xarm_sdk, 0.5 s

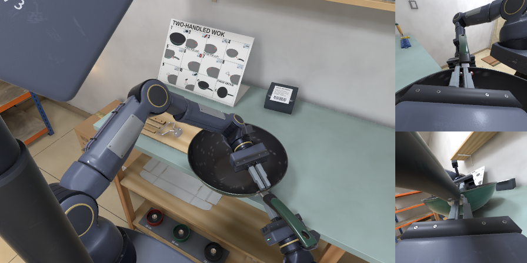R 441 -139 65, 59 76 27, 81 -57 -15, 7. L 457 -118 92, -59 -78 -21, -77 62 -12, 8. Base. Camera -65 -205 746, 64 38 -67, 52 -86 0
right.set_servo_cartesian([441.3, -138.6, 65.1, -29.4, -71.7, -97.2])
right.set_gripper_position(55)
left.set_servo_cartesian([457.3, -118.1, 92.0, -150.8, -76.0, -157.4])
left.set_gripper_position(61)
base.move(0.0, 0.0, 0.0)

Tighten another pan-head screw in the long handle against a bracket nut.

right.set_servo_cartesian([440.7, -137.2, 66.6, -28.8, -71.5, -97.6])
right.set_gripper_position(35)
left.set_servo_cartesian([457.4, -118.3, 88.8, -126.5, -68.0, -184.0])
left.set_gripper_position(107)
base.move(0.1, 0.1, 0.0)
